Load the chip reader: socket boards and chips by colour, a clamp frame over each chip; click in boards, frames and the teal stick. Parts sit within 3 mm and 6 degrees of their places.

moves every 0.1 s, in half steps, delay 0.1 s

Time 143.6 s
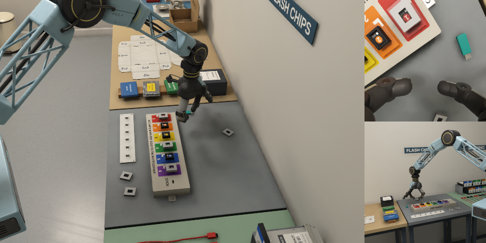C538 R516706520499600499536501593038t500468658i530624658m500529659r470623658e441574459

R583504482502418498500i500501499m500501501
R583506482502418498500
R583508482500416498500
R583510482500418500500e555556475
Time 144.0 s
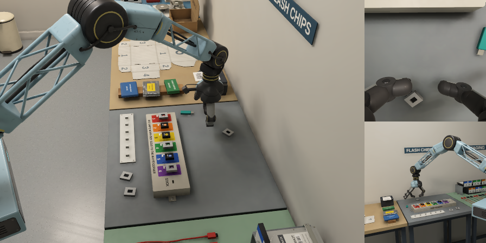C538 R533707517500600499477501597039t500468658i530624657m500530660r470624657e455584452

R579514482502422500500e551560480
R569518485502430500500e545558480
R552522490502446498500
R536522494500464498500
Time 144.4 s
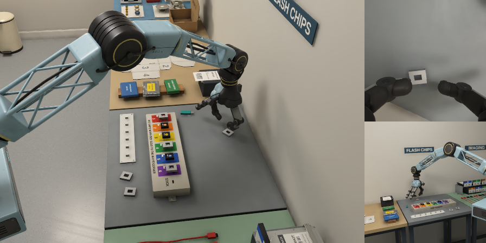C538 R546710514499600500436500577039t500468658i530624657m500530660r470624657e463594448

R518516497500482498500
hold
hold
hold
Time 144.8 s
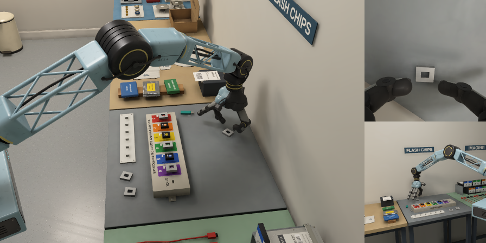C538 R550713513500600500427500568039t500468658i530624657m500530660r470624657e466599447

R498516500
R498530500
R498538502r500501500
R500532502t500502500m500498500
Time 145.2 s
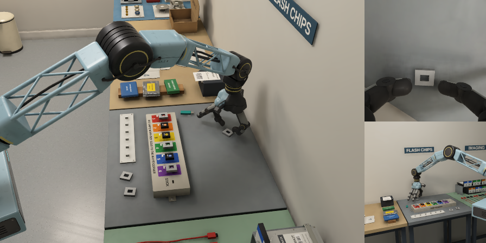C538 R549718513500600500427500569039t500468658i530624657m500530660r470625657e467601448

R500520500t500506500m500495500
R500512498m500495500
Rm500495500
R500502500t500503500m500495500
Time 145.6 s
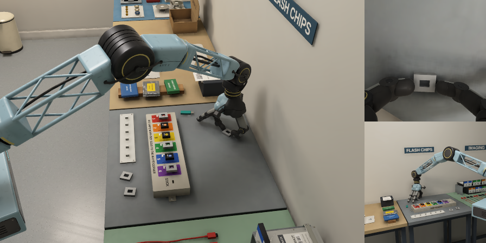C538 R549721513500600500427500569029t500473658i530624657m500525660r470623658e467603448

Rt500498500m500499500
Rt500500499i500498502m500497499r500500499
Ri500493506m500497498r500497503
Rt500502499m500496499r500496504
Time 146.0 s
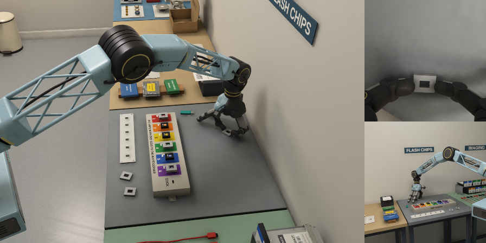C538 R549721513500600500427500569028t500472658i530622659m500523660r470620661e467603448

R500496500t500503498i500493506m500495498r500497502
R496476498500498500500t500504498i500494504m500494498
R486452497500494500500t500505498i500496503m500493497r500499500
R457436488500482500500m500492497
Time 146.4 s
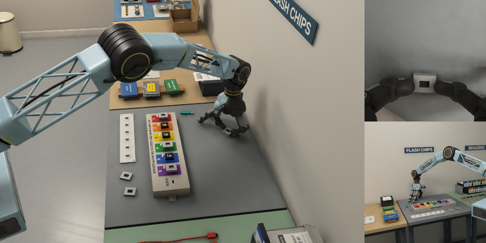C538 R548716513500600500426500567028t500472658i530614666m500523660r470613667e466599447

R425436481500470500500t500506498i500496503m500491497r500504497
R403446472500460500500m500490496r500504497
R391458471498454502500t500507497m500489495
R384470469498450502500
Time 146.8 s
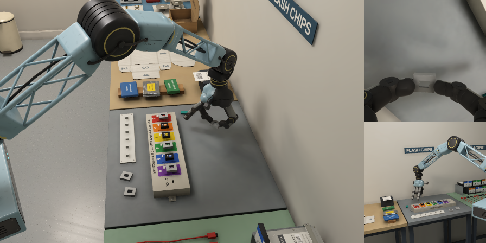C538 R530705508501600500411501546028t500472658i530611668m500523660r470613667e457578440

R383478471498450502500t500508496i500498501m500487494r500501499
R382486467498452502500
R384492469498452502500t500509496i500497502m500486494r500501499
R389500473500452504500t500510496i500495503m500485493r500502499
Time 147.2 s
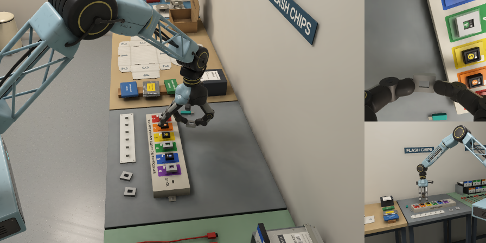C538 R506702502501600499401501512028t500472658i530608669m500523660r470610669e447562432

R399506475500456504500
R423518479498468502500t500511495i500496502m500484492r500501499
R449524486498480502500i500496502m500483492
R476518493500490502500t500512494i500495502m500482491r500497502
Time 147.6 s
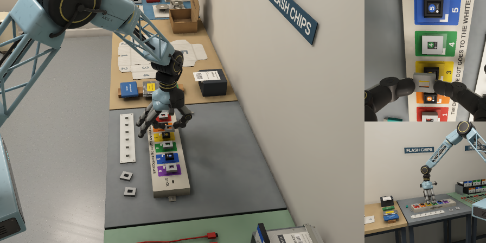C538 R489705498501600499401500487028t500472659i530603672m500523660r470610668e443556428

R494508496500496502500i500495503r500495503
Ri500494503r500494503
hold
Rr500495503
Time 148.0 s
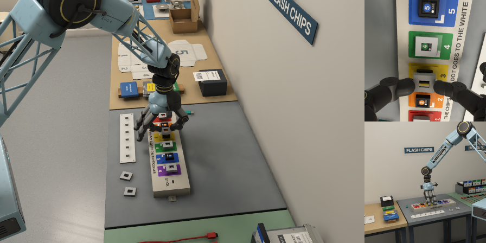C538 R488706497500600499401500485028t500472659i530597675m500523660r470605672e443557428

Ri500498501r500493503
R500502500
R500510500
R500514500r500496502
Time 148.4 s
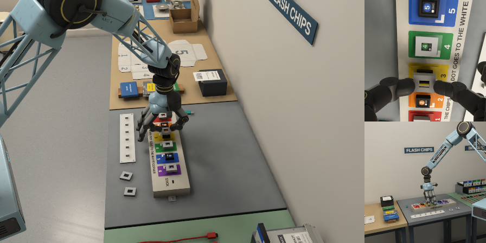C538 R488707497500600499401500486028t500472659i530595676m500523660r470597675e443557428

R500514500
R500512500
R500512500
R500514500
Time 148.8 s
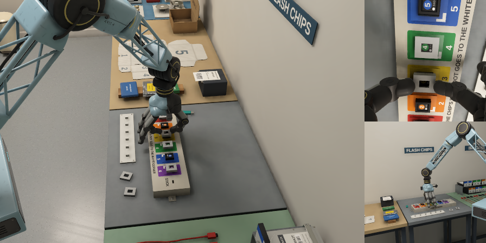C538 R488709497500600499401500486028t500472659i530595677m500523660r470594676e444558429

R500516500
R500518500
R500524500
R498526500
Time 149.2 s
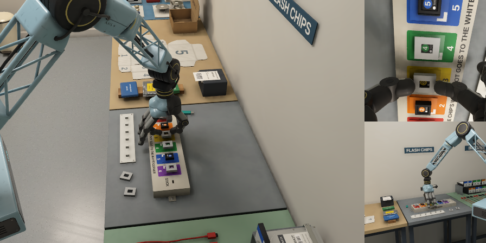C538 R488711497500600499401500486028t500472657i530595677m500524659r470594677e445559430

hold
hold
R500514500t500510497m500484495
R500508500t500504499m500494498
R500504500t500499500m500499500
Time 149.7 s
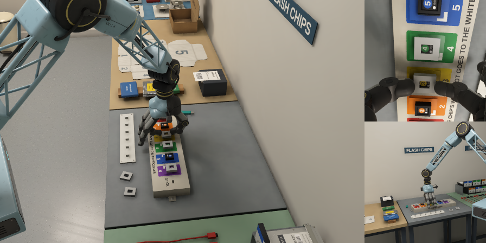C538 R488711497500600499401500486028t500472657i530595677m500524659r470594677e445559430

R498498498498502500500m500501500
R494484490t500499500
R489472474500502500500t500498500m500502500
R473472439500506500500t500497499m500503500
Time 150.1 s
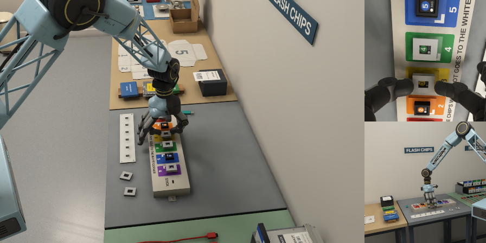C538 R488709496500600498401500486031t500470657i530595677m500524659r470594677e444558429

R460484408500508500500t500497500i500515492m500505501r500515492
R451494394502510500500i500520488r500520489
R451498390502510500500i500521487r500520488
R451502388500510502500t500500501i500516489r500516489
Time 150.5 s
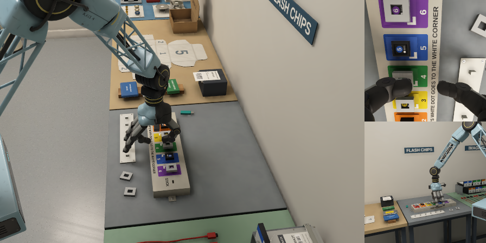C538 R478706475501600500400501493038t500468657i530613666m500529660r470612667e434547417

R451504390498510502500i500511491r500511491
R451508390498510502500m500501500r500508493e460468462
R451510392500510500500i500504496
R453514398500510500500i500505496r500505496
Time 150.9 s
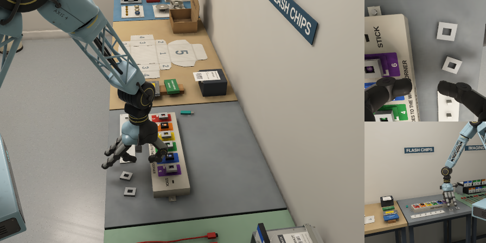C538 R468707452500600500400500500039t500468658i530619662m500530660r470620661e426540408

R460518408500510502500
R471524431i500505496
R480526457498504500500i500502498
R489518480498502500500
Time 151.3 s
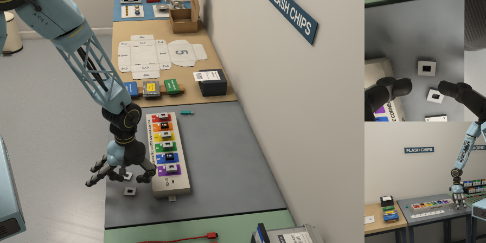C538 R461711438500600501400500505039t500468658i530625657m500530660r470625657e424538403

hold
Ri500502498
hold
Ri500503497
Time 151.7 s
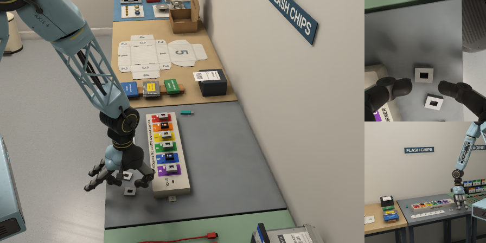C538 R460713436500600500400500506039t500468658i530623659m500530660r470625657e425539403

hold
R502508500
R502520500
R502532502
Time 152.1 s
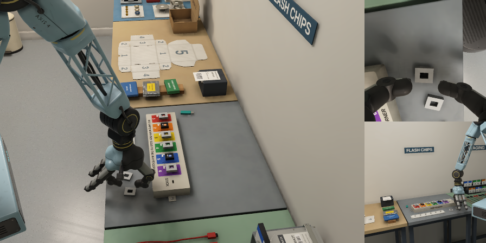C538 R461714436500600500400500506039t500468658i530622659m500530660r470625657e425539404

R500536500
R500528502t500504500i500502498m500497500
R500516500t500505500m500495500
R500506500t500505500
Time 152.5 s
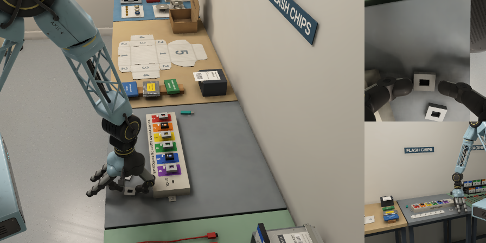C538 R461720437500600500400500506034t500470658i530622660m500528660r470625657e432543408

Ri500503497m500495500
Rt500503500m500495500
R500500500m500495500
Rt500499499m500499499r500499501
Rt500500498i500501499m500497498r500496504
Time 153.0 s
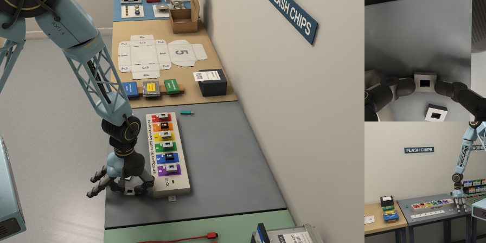C538 R461721437500600500400500506028t500473659i530621660m500524660r470625657e432543408

Ri500498502r500494505
R500488500t500504498i500497502m500494497r500494505
R502468502500498500500t500508497i500496503m500489495r500495504
R517450515500496500500t500510496i500495504m500485493r500496503
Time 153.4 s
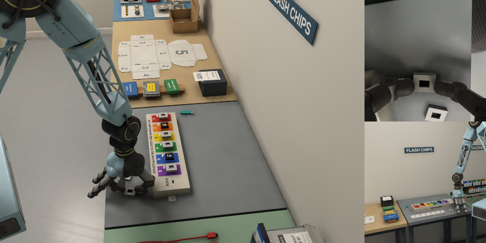C538 R461720437500600500400500506028t500472658i530618663m500523659r470617664e431543408

R538442538500494500500t500510495i500492506r500496503
R557446559500490500500t500512495i500492506m500483492r500496503
R567460571500488500500
R573474575500488500500r500498501
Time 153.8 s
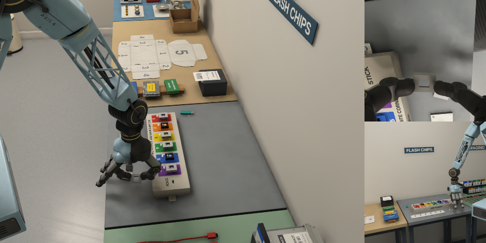C538 R469708445500600499400500500028t500472658i530610669m500523659r470610669e428540404

R576484577500488500500m500482492
R573488575500488500500e541530528
R567494571500488500500r500497502
R557500559500490500500r500495503
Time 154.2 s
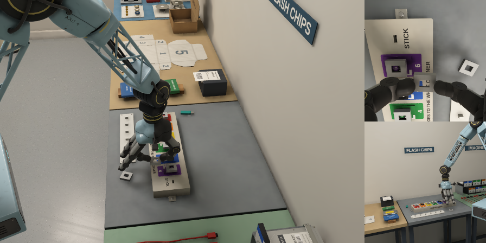C538 R483705459500600499400499493028t500472658i530608670m500523660r470608670e434545407

R542506542500492498500
R525506525
R511504512502498498500
hold
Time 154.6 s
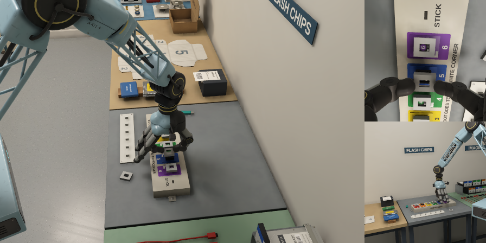C538 R492705469500600498401499487028t500472658i530608670m500523660r470603673e441551412

Rr500498501
hold
R498502500
R498506498498500498500
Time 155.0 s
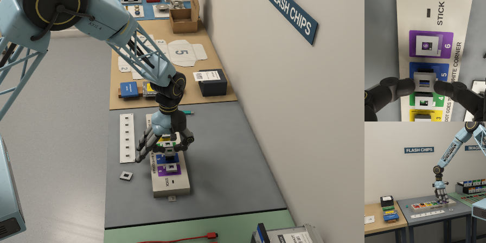C538 R493706469500600499401500486028t500472658i530608670m500523660r470602674e441550412

R498510498496500498500
R498512500
R500512500
R500508498
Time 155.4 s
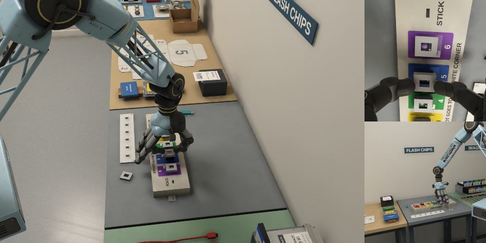C538 R492708469501600497401500486028t500472658i530608670m500523660r470601674e442551414

R500508500
R500510500
R500514500
R500516500
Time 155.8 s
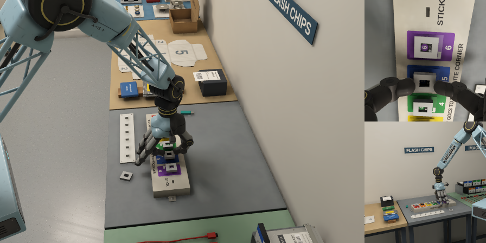C538 R492709469501600497401500486028t500472658i530608670m500523660r470601674e442552414

R500516500
R500522500
R500524500
hold
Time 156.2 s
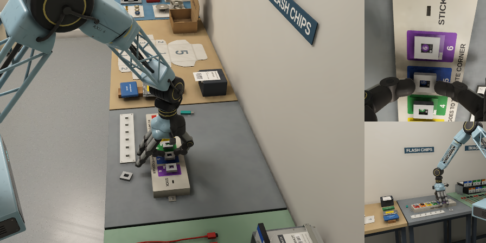C538 R492711469501600498401501486028t500473657i530608670m500524659r470601674e443553415

hold
R498514498t500508497m500486495r500499500
R498508498t500503499m500495499
R498502498t500499500m500500501r500501500
R498496498m500501500
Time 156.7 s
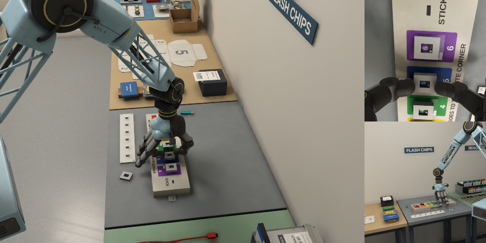C538 R492711469501600498401501486028t500472657i530608670m500524659r470600674e443553415

R490482494498502500500t500499500
R475470489500506500500t500499500m500502500r500499500
R441472477502518500500t500497499i500501499m500504500r500501499
R412486464502528500500t500497500i500508494m500504501r500510494
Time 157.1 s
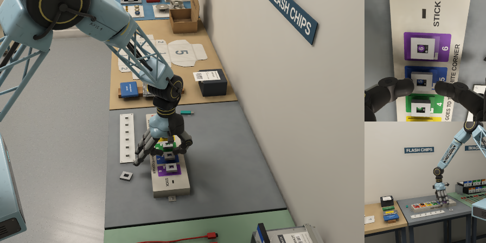C538 R489707467501600498401501490031t500471657i530608670m500525659r470601674e437548413

R396500457502532502500i500507495m500504501r500518488
R394506457502532502500i500515489r500516488
R400514459502532502500i500511491r500510492
R410520464500528502500i500509493r500508493
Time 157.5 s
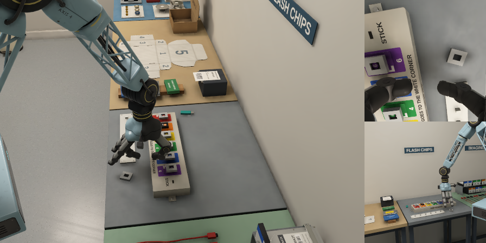C538 R470707460501600499400501510038t500468657i530614666m500529660r470616664e428541412

R435528475500520502500
R461530484500512502500i500505496r500508493
R484520491i500504497r500505496
Rr500504496
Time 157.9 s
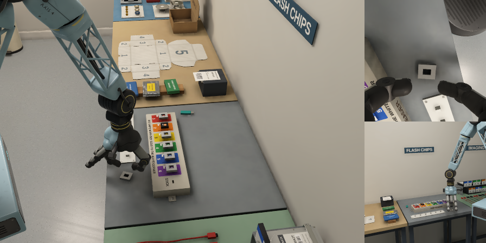C538 R456712454500600500403500526039t500468657i530623659m500530660r470623659e423539415

R500500500r500501499
hold
hold
hold
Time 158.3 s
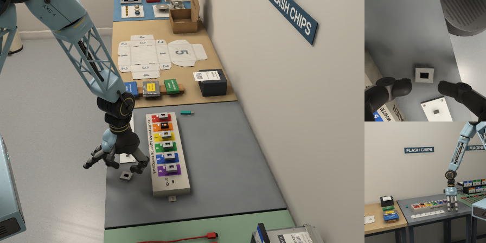C538 R455713454500600500403500526039t500468657i530624657m500530660r470625657e424540415

R500514500
R500528502
R500538502
R500534500t500502500m500499500
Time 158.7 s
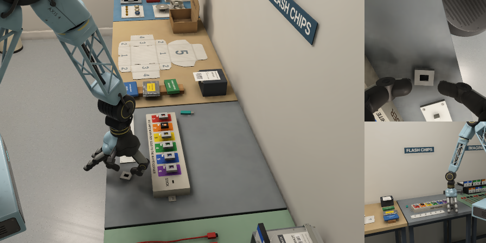C538 R456717454500600499403500526039t500468657i530624657m500530660r470625657e427542418

R500522500t500505500m500496500
R500510500
R500504500t500504500m500496500
Rt500503501m500496501
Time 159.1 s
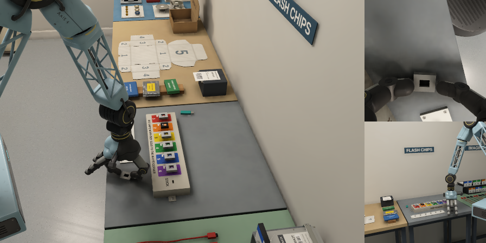C538 R455721454500600500403500526031t500472657i530624657m500526660r470625657e429544420

Rm500496501
Rt500503500m500495500
Rt500500499i500499501m500498499r500498501
Ri500493506m500497498r500495504
R500498500t500502498m500496497r500493506
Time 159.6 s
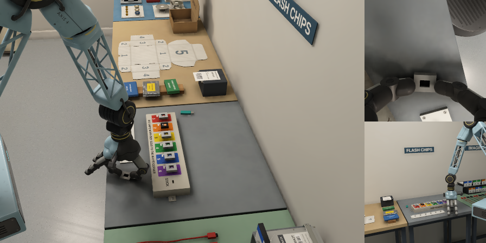C538 R456721454500600500403500526028t500473659i530624657m500524661r470624658e429544420

R502478504i500492506m500496498r500494505
R507454514500498500500t500505498i500494504m500494498r500493506
R524442543500492500500i500494504m500493498r500494504e473480485
R542446576500484500500t500506498i500495503m500492497r500495503
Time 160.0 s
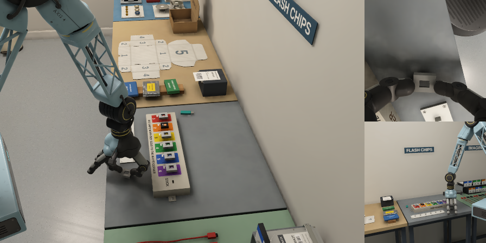C538 R456716455500600500403500525028t500472658i530615664m500523660r470617664e427542418

R553460602500480500500t500506497i500496503m500491496
R555472604500480500500t500507497i500496503m500490496r500496502
R557480606500480500500i500496503m500489496r500496503
R557486608500480500500t500508497i500496503m500488495r500496503
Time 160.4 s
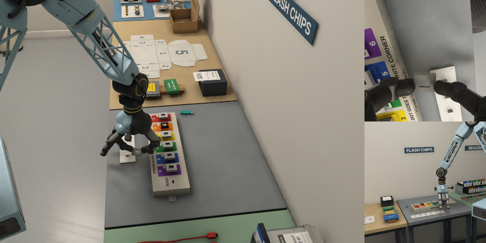C538 R467707476500600499401500511028t500472658i530610668m500523660r470610668e430545422

R557490608500480500500t500509496i500496502m500487494r500496503
R557492606500478500500i500496502m500486494r500496502
R553496602502480498500t500510495i500496502m500486493r500496502
R548502592502482498500i500497502m500485493r500496502
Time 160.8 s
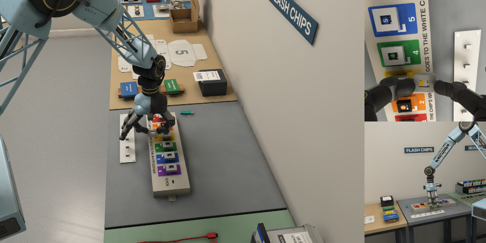C538 R479704498499600498400499496028t500472658i530604671m500523661r470605671e439554430

R537504570502486498500t500511495i500497502m500484492r500496502
R526506549500490500500i500496502m500483492r500496502
R513504523i500496502r500496502
R504502508t500512494i500496502m500482491r500496502
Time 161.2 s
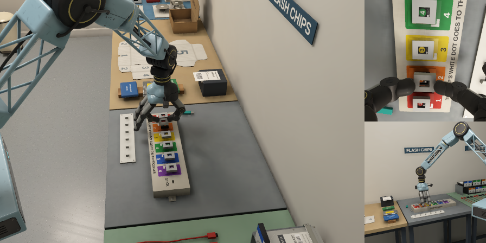C538 R486705511499600498401499487028t500473658i530601673m500523660r470601673e444561436

R500500500502500498500
Ri500497502r500497502
hold
R500502498
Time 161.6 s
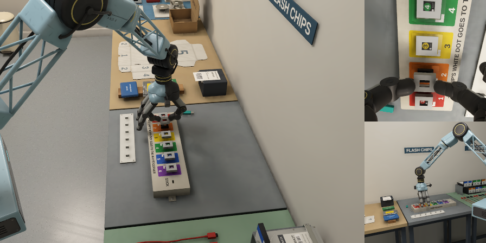C538 R487706512500600499401500486028t500473658i530597676m500523660r470597675e444561436

R500508498498500500500
R498514498496500500500r500498500
R498514500
R498512500
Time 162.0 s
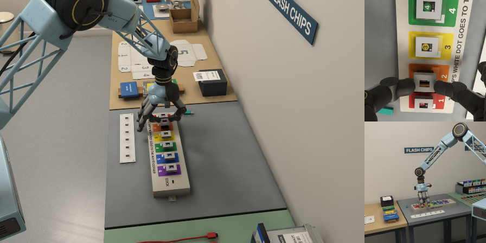C538 R486707512500600497401499486028t500473658i530596676m500523660r470595676e444562438

R500512500
R500514500
R502514500
R500514498
